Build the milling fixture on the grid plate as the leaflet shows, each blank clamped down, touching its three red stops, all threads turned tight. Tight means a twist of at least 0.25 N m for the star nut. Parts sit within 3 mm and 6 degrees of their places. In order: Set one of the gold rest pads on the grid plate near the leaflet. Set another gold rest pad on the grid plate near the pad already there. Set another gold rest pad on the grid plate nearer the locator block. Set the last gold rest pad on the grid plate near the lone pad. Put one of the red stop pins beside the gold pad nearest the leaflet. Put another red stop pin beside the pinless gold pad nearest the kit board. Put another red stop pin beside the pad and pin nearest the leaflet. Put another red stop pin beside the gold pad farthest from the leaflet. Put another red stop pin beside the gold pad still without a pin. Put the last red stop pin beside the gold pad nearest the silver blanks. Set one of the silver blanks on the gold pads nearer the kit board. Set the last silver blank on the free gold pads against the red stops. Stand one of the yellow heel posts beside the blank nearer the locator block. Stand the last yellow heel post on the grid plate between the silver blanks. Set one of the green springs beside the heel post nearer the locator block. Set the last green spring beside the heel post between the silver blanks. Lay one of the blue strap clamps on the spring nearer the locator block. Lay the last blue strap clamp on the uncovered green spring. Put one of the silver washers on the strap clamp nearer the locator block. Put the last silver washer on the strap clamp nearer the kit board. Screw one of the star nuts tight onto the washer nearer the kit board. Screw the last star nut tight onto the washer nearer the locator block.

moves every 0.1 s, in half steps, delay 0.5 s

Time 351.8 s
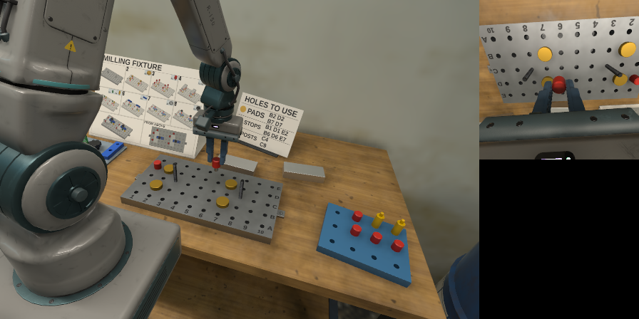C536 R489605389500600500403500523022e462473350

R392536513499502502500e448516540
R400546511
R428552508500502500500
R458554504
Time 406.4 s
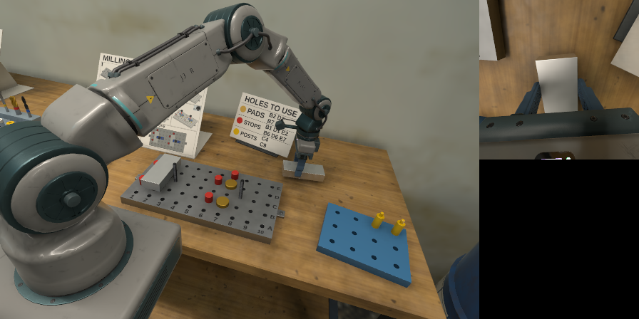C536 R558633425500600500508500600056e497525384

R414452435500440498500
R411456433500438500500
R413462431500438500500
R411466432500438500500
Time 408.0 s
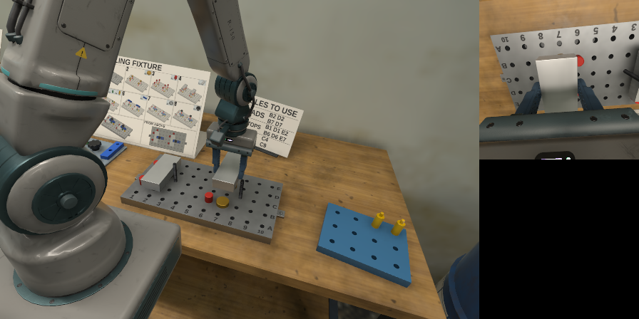C536 R501610382500600500403500525056e471475349

R496544499
R498552500
R500548500
R500536500
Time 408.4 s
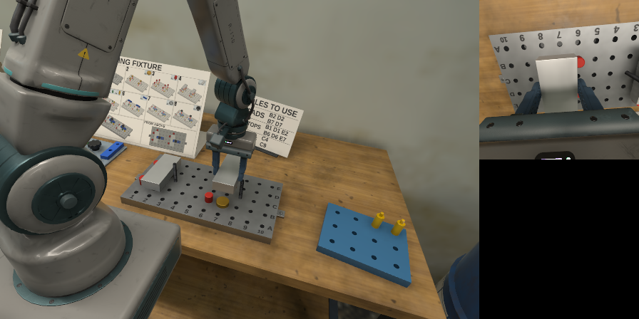C536 R501611382500600499403500525056e472476350

R500526500
R498520500
R500510500
hold
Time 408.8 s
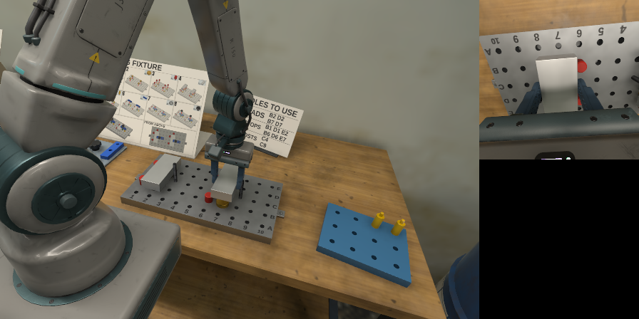C536 R500620382500600499403500525056e476481356

R500500498502500500500
hold
hold
R499500502
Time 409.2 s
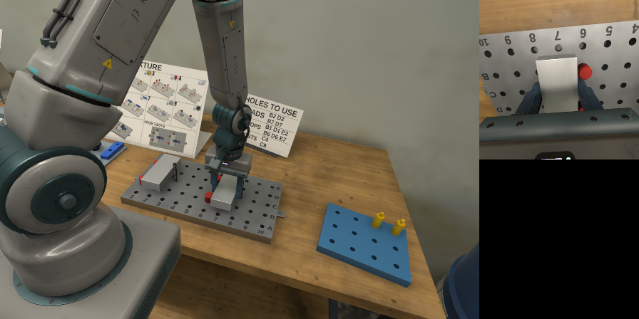C536 R500627382500600499403500525056e480485360

R496500507
R494500510
R496500509
hold
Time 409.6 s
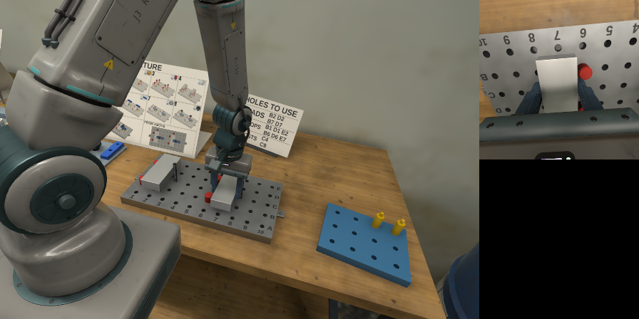C536 R500627382500600500403500525056e481485360

hold
R499500502
hold
hold
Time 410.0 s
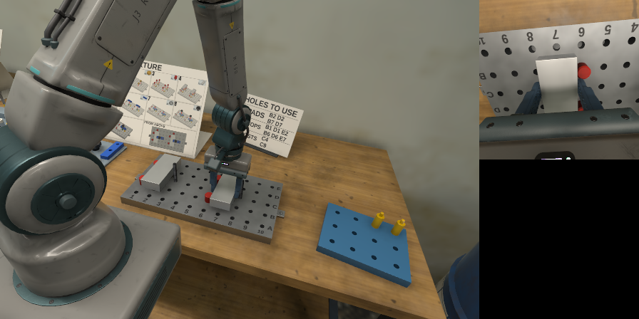C536 R499627383500600499403500525056e480485361

R499500504
hold
hold
hold
R499504502502500500510
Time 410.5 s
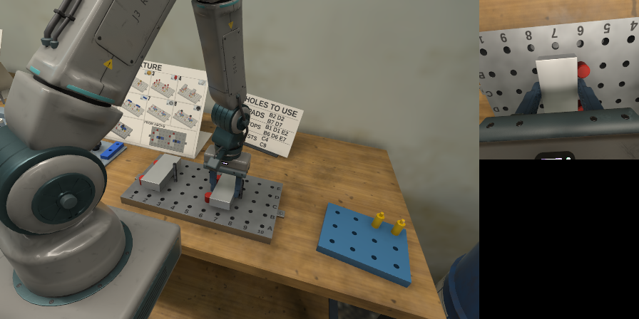C536 R499627383500600499403500525056e480485361

hold
hold
hold
R502498500500500500500
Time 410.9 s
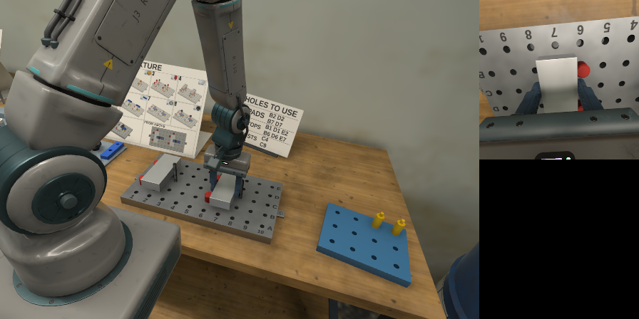C536 R499627384500600499403500525056e480485361

hold
R500500500
hold
hold
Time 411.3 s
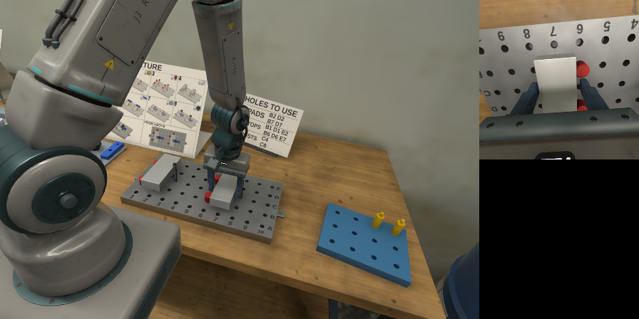C536 R499628384500600500403500525066e480486362

R502478500
R511456495
R536446479
R565452463500498500500
R585460454
R593466452500498500500
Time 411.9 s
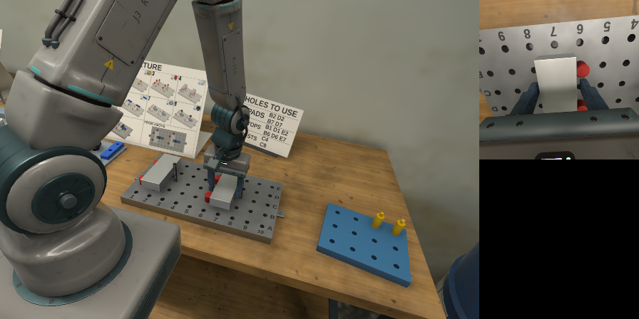C536 R499628384500600500403500525066e480486361

R598472455500496500500
R601476458
R602480462e536512479
R602484464500498500500
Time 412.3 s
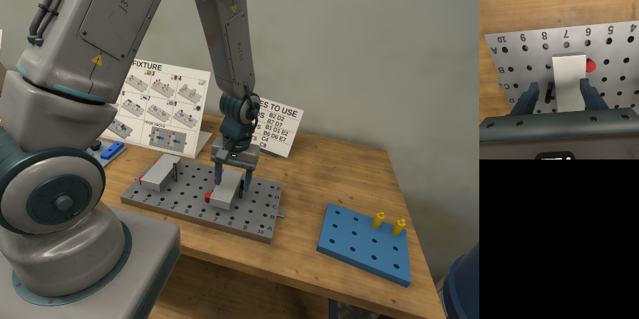C536 R506618380500600500403500524066e479480353

R605486468500496498500
R608486471
R608488477500498498500
R607490482500498500500
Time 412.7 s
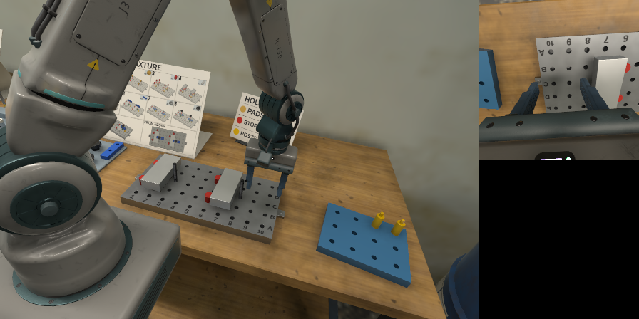C536 R526612371500600500403499522066e486480343

R608494486500498500500
R610496487500498500500
R610498493500496498500
R609498498
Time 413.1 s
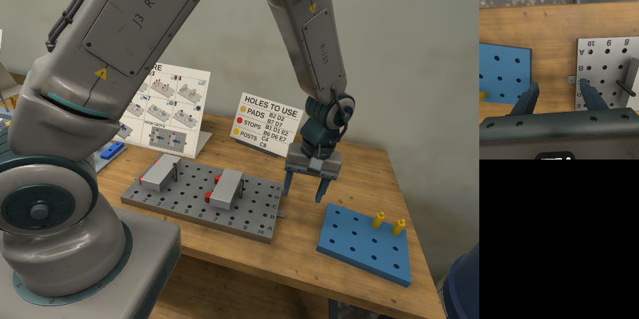C536 R548609365500600500402500521066e495484340

R610502502500498498500
R610506504500498500500
R609512508
R606516511501498498500
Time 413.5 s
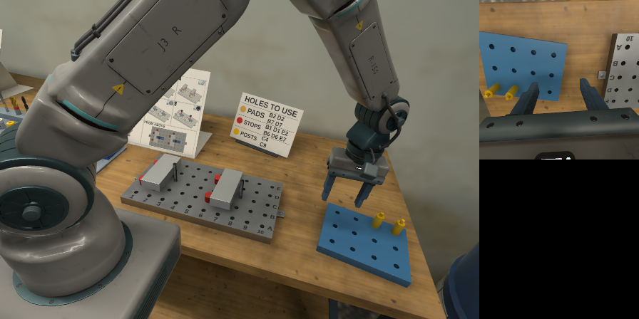C536 R570607361499600500402499519066e507493338

R590524513501498498500
R571532511500498498500
R541534506
R517530504
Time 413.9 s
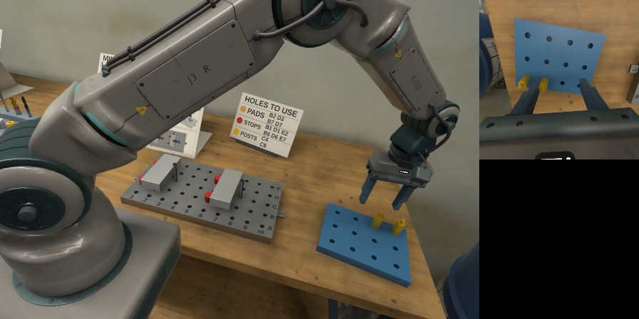C536 R593608362499600500401499517066e519508338

R502516501
R500506500
hold
hold
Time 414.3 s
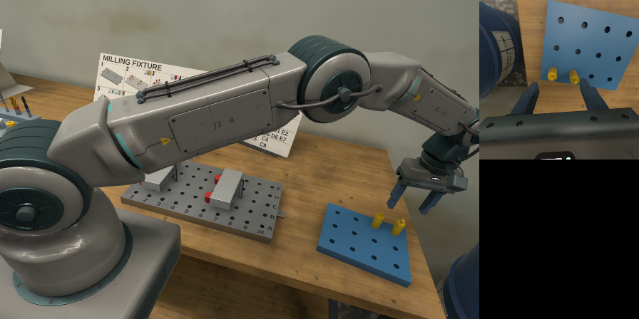C536 R612612364499600500401499515066e531532339

R500498500502500500466
hold
R500500500500500500500
hold
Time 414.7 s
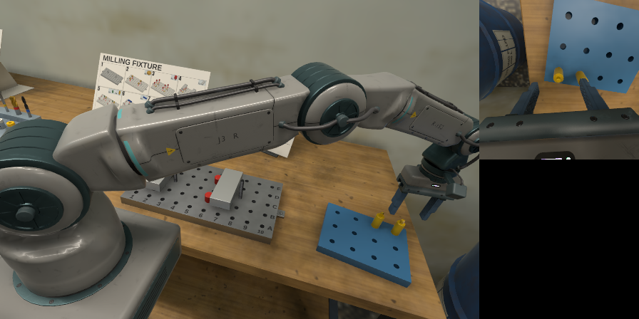C536 R614617364500600499401500515066e532538340

R500504502
R502518500
R502536500
R502546500
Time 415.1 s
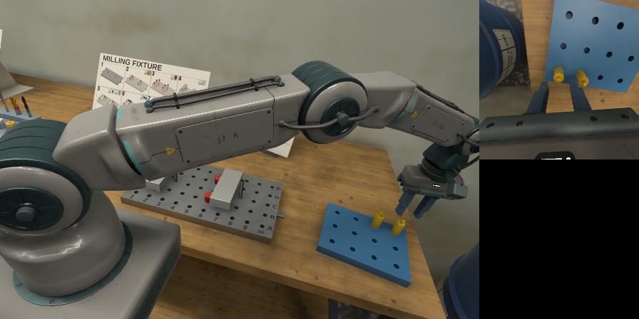C536 R614616364500600500401500515032e532537339

R500544500
R500538500
R500532500
R500520500
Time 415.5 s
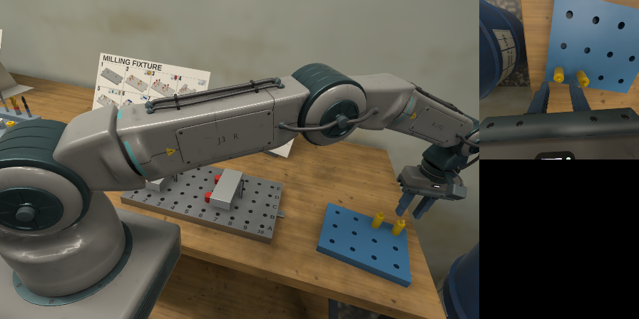C536 R614618365500600500401500515032e532539340

hold
hold
hold
R500500500500500500477
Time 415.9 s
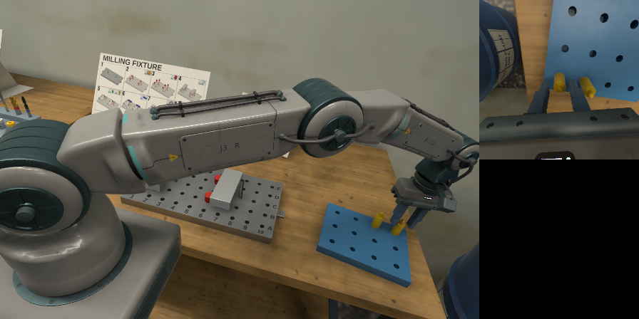C536 R614627364500600500401500515032e533545340

hold
hold
hold
hold
